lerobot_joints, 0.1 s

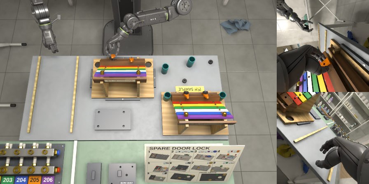R joints -17 72 -2 115 49 -40 22, 449 -374 90, 10 0 -100, 98 20 10, 30, tips 13 18 104, 20 61 105, 5 61 106, -8 34 56, -18 33 50. L joints 38 26 -69 109 13 -45 -26, 497 -51 98, 77 -2 -64, 2 100 -1, 19, tips 13 -25 104, 19 -56 105, 6 -57 105, -8 -36 47, -18 -35 42. Torso joints 761. Base. Camera 1126 77 1246, -34 1 -94, 1 100 0
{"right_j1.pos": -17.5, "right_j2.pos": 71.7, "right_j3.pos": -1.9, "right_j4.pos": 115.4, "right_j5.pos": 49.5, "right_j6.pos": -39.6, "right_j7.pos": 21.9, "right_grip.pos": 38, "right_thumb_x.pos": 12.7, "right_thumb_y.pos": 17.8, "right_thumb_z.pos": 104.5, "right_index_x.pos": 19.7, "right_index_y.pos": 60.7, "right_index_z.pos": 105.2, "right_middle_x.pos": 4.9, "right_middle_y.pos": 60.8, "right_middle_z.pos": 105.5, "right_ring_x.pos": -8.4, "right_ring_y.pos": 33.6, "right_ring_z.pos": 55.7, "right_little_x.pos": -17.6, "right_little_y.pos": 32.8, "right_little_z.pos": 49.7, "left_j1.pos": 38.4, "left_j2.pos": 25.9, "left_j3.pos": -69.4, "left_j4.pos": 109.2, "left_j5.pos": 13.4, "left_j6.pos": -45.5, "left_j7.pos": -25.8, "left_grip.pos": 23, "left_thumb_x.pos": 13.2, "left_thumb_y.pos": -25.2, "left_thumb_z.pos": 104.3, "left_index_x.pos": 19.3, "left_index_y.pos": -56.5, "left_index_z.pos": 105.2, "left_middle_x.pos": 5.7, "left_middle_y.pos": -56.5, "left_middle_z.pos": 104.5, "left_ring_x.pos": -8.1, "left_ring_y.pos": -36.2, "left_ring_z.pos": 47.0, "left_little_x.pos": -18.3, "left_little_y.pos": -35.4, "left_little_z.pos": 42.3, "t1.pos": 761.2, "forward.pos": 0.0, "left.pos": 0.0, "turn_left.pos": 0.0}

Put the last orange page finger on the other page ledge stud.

{"right_j1.pos": -17.5, "right_j2.pos": 71.7, "right_j3.pos": -1.9, "right_j4.pos": 115.4, "right_j5.pos": 49.5, "right_j6.pos": -39.6, "right_j7.pos": 21.9, "right_grip.pos": 38, "right_thumb_x.pos": 12.9, "right_thumb_y.pos": 17.9, "right_thumb_z.pos": 104.1, "right_index_x.pos": 19.6, "right_index_y.pos": 59.9, "right_index_z.pos": 105.2, "right_middle_x.pos": 4.9, "right_middle_y.pos": 60.8, "right_middle_z.pos": 105.5, "right_ring_x.pos": -8.5, "right_ring_y.pos": 33.3, "right_ring_z.pos": 55.4, "right_little_x.pos": -18.1, "right_little_y.pos": 32.8, "right_little_z.pos": 49.2, "left_j1.pos": 38.9, "left_j2.pos": 25.7, "left_j3.pos": -69.5, "left_j4.pos": 107.0, "left_j5.pos": 14.1, "left_j6.pos": -43.7, "left_j7.pos": -26.4, "left_grip.pos": 5, "left_thumb_x.pos": 13.7, "left_thumb_y.pos": -35.1, "left_thumb_z.pos": 101.4, "left_index_x.pos": 18.7, "left_index_y.pos": -51.0, "left_index_z.pos": 103.9, "left_middle_x.pos": 5.2, "left_middle_y.pos": -52.4, "left_middle_z.pos": 103.6, "left_ring_x.pos": -8.2, "left_ring_y.pos": -35.9, "left_ring_z.pos": 47.2, "left_little_x.pos": -18.0, "left_little_y.pos": -35.5, "left_little_z.pos": 42.3, "t1.pos": 761.2, "forward.pos": 0.1, "left.pos": 0.0, "turn_left.pos": 0.0}
